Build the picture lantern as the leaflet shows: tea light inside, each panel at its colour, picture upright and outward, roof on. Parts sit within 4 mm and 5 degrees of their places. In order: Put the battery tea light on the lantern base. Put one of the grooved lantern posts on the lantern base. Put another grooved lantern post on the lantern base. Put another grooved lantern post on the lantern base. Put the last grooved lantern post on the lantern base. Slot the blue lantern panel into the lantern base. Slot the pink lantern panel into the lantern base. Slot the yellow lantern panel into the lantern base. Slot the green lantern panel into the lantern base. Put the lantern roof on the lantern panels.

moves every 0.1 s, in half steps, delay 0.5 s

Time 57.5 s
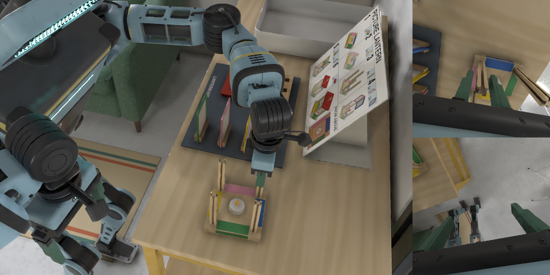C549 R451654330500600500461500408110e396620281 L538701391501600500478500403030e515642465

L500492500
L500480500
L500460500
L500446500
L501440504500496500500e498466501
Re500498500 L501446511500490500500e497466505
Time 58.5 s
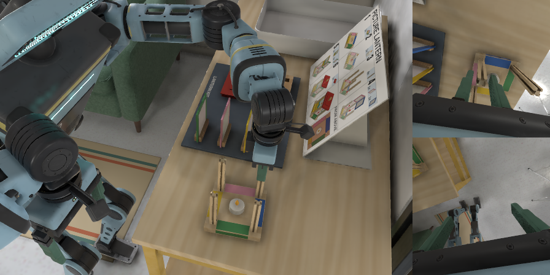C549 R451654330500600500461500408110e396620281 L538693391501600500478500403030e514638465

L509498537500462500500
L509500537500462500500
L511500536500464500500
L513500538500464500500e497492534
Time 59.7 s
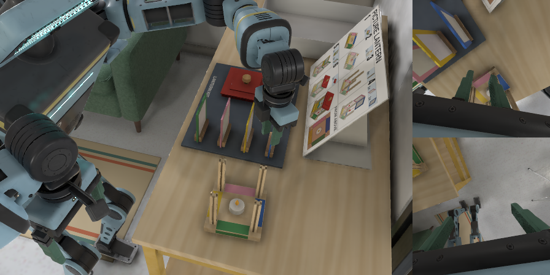C549 R451654330500600500461500408110e396620281 L544685412500600500547500412030e514633483

L511502538500462502500e494496530
L511506538500462500500
L511508538500464500500
L509514535500466500500
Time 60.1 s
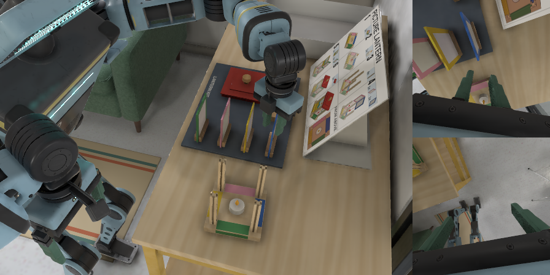C549 R451654330500600500461500408110e396620281 L547685419501600500569500428030e514634489

L509530531500470500500
L507542522500476500500
L505552512
L503554505500496500500
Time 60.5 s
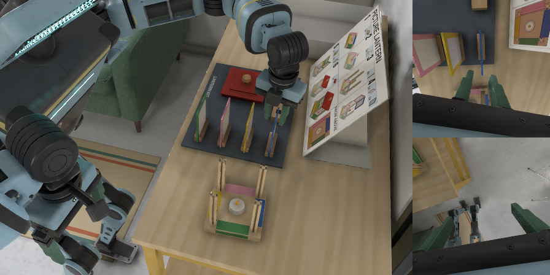C549 R451654330500600500461500408110e396620281 L549686428500600500587500450030e512634496

L500544500e502514499
L500528500e500504500
hold
L500502500
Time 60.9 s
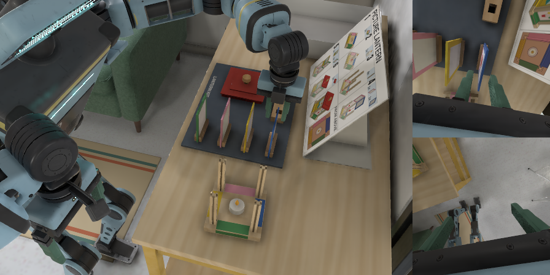C549 R451654330500600500461500408110e396620281 L551692434500600500596500471030e511637501

hold
hold
L500498500500500500470
hold
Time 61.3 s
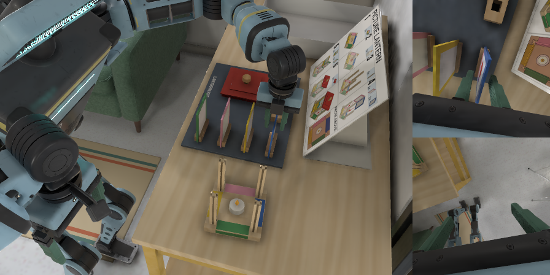C549 R451654330500600500461500408110e397620281 L551701435500600500596500472030e512640501

hold
hold
hold
hold
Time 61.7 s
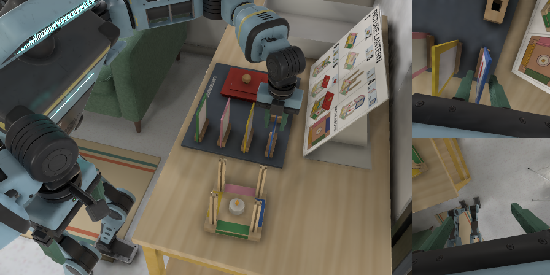C549 R451654330500600500461500408110e396620281 L551702435500600500596500472030e511640501

hold
hold
L500492500
L500480500
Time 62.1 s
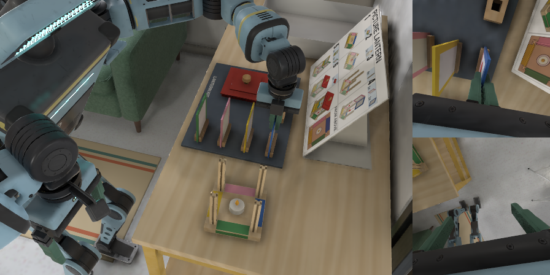C549 R451654330500600500461500408110e396620281 L551701435500600500596500472003e511640501

L499462498500504500500
L498452493500512500500
L496456484500522500500
L497466481502530500500
L498472477502536499500
L496474476500538498500
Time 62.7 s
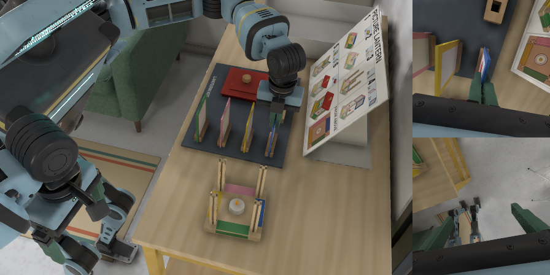C549 R451654330500600500461500408110e396620281 L551698435500600500596500472003e511639501

L495478478500538500500
L496480476500538500500e503484480
L496480474500538500500
L496480476500536498500
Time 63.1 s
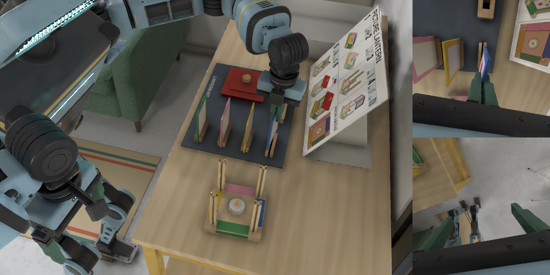C549 R451654330500600500461500408110e396620281 L550690432500600500589500455003e512636499

L493482478500536498500
L496480476500538498500
L496482476502538500500
L496484476502538500500
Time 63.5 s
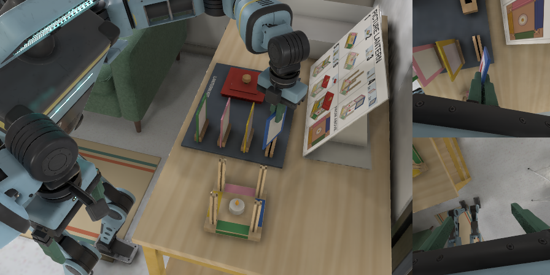C549 R451654330500600500461500408110e396620281 L550685426501600501573500431003e512634495

L496484476500538500500
L496484476500538498500
L496484476500538498500
L496484476500538498500e499486481
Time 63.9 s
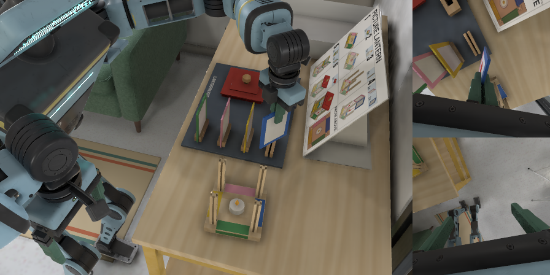C549 R451654330500600500461500408110e396620281 L548681421502600501551500414003e513632491

L496484476500538500500
L494482476500538500500
L494480474499538498500
L496486476500538498500
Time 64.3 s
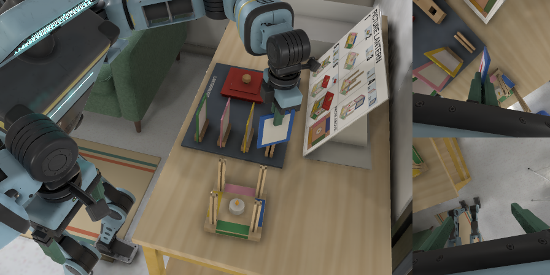C549 R451654330500600500461500408110e396620281 L547677416502600501524500403003e514631486

L496486476500536500500
L496484476500536500500
L496484476500538498500
L496486476500538498500
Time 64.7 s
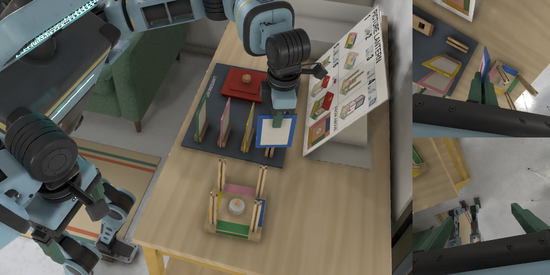C549 R451654330500600500461500408110e397621281 L546674411503600500496500400003e513629482

L496486476498538500500e499492479
L496486476498538500500e496486483
L494484476500538498500e498492477
L494486476500538498500e498494477
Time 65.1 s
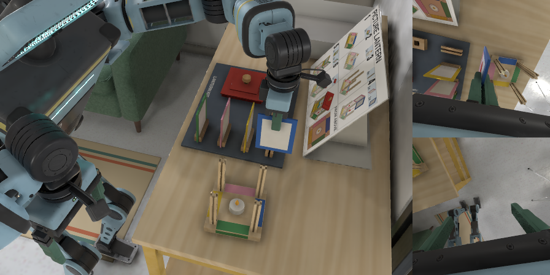C549 R451654330500600500461500408110e397621281 L545670406503600499468500405003e513628477

L496486474500538500500
L496486476498538500500
L494488476498538500500
L496488476500536498500
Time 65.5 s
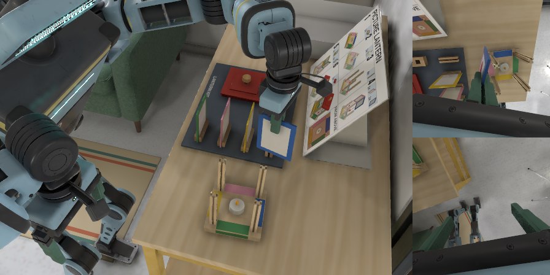C549 R451654330500600500461500408110e396620281 L544667401503600497443500418003e513626473

L496488476500536498500
L494486476498538500500
L494488476498538500500
L496490476500538500500
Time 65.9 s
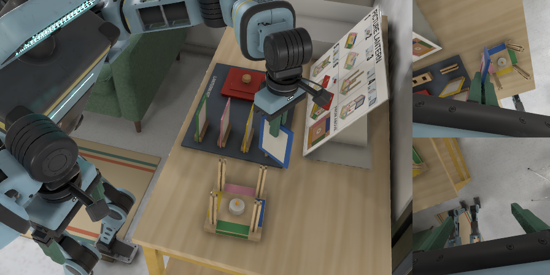C549 R451654330500600500461500408110e396620281 L543664395503600496422500438003e512625468

L496490476500538500500
L496490476500538498500
L494492476499538498500e494492476
L494492476498536500500e492490475
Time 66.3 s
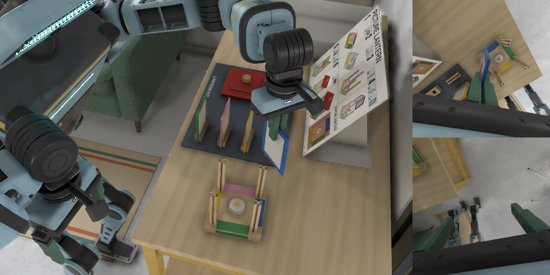C549 R451654330500600500461500408110e396620281 L542662390502600495407500462003e512625463

L496496476500536500500
L495502478500536500500
L496506483498528500500
L499512489498518500500
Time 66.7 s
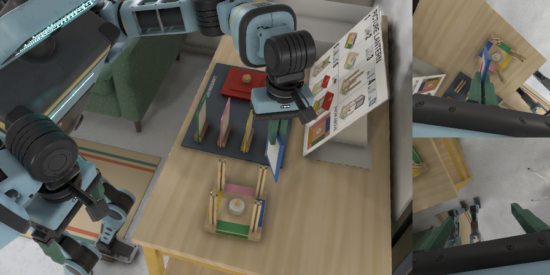C549 R451654330500600500461500408110e396620281 L541660385501600494401500490003e510624457

hold
L499502498500502500500
hold
hold
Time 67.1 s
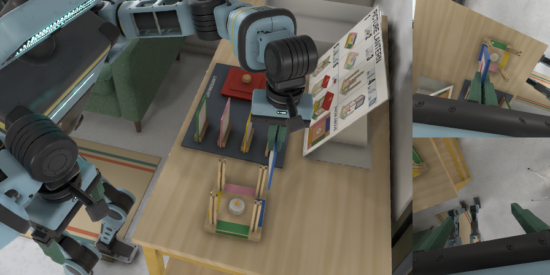C549 R451654330500600500461500408110e396620281 L540659380499600494401500517003e508624451

L491510504
L482522506
L484530506
L489528503
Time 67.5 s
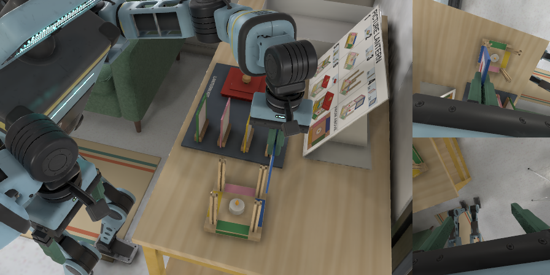C549 R451654330500600500461500408110e396620281 L540661379499600493402500522003e508625450

L494524500
L498516500
L501508504
L502506507502500500500
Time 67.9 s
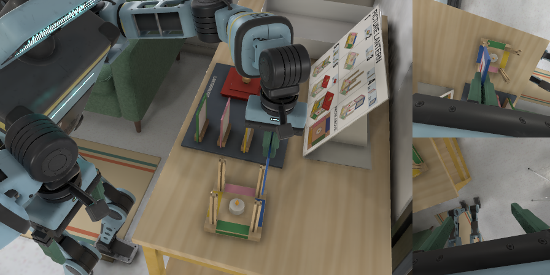C549 R451654330500600500461500408110e396620281 L537663380499600493402500522003e510626453

L501508502
L499512498504500499500
L495516495507500498500
L495518495509500498500
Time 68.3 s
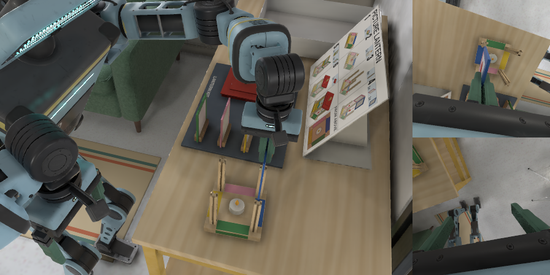C549 R451654330500600500461500408110e396620281 L536668380499600493402500522003e511629455

L497512495
hold
hold
hold
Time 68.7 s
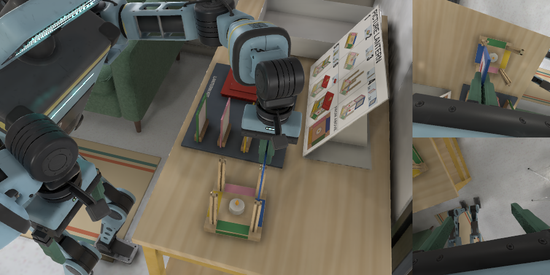C549 R451654330500600500461500408110e396620281 L536670380499600496402500522003e511630454

L505506497502498500500
L508514494502498499500
L505522495502500499500e500502494
L500526498
L498538501
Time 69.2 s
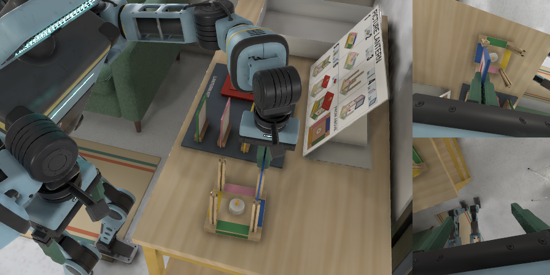C549 R451654330500600500461500408110e396620281 L536672380500600499402500522003e510630452

L497554503
L498566501
L500568500
L500562500
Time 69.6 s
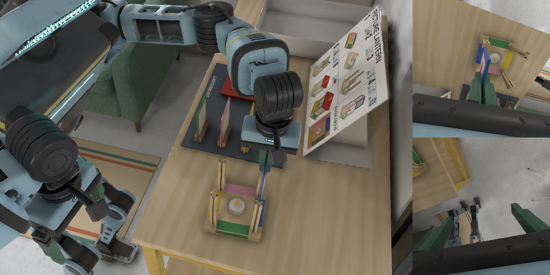C549 R451654330500600500461500408110e396620281 L537675379500600500402500521003e510631450

L500552500e502524507
L500538500e501514504
L500524500e500508500
L500510500
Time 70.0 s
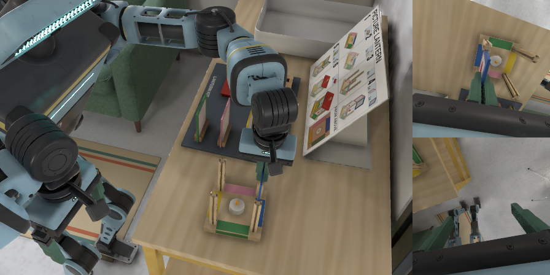C549 R451654330500600500461500408110e396620281 L536685379500600500402500522003e511637452

hold
hold
hold
L500500500500500500515
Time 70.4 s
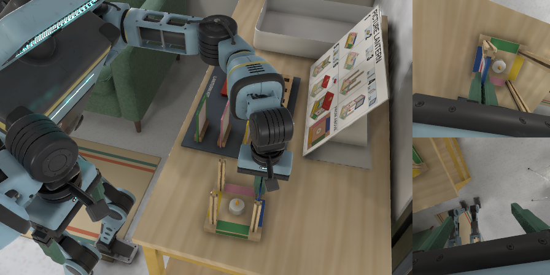C549 R451654330500600500461500408110e396620281 L536697379500600500402500521003e512642453

hold
hold
hold
hold
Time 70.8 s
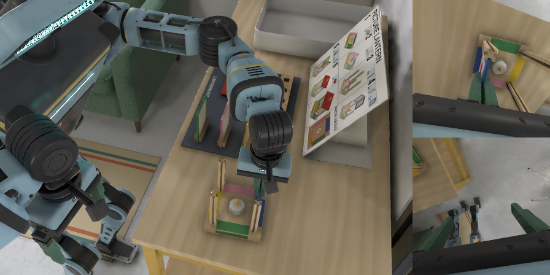C549 R451654330500600500461500408110e396620281 L536698379500600500402500521003e512643453

hold
hold
L500490500500500500512
L500478500
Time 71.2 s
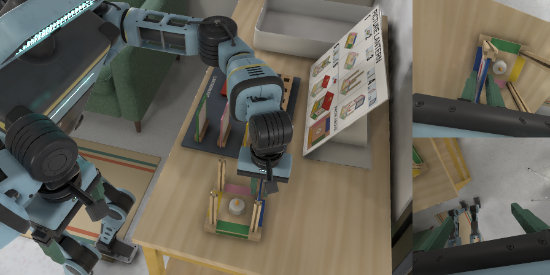C549 R451654330500600500461500408110e396620281 L536698379500600500402500521018e512643453

L500458500
L500442502
L494434515
L489442536
L481454565500502500500e512474573
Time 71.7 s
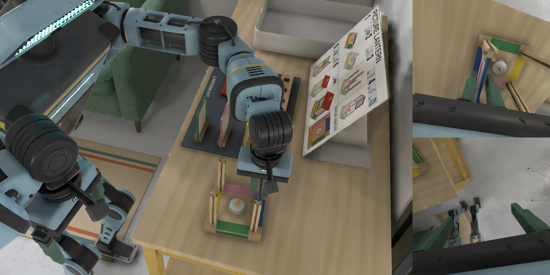C549 R451654330500600500461500408110e396620281 L536698379500600500402500521020e512642453

L475470591500504500500e513482601
L471484604e509490608
L468494607501502502500
L468500607501504502500
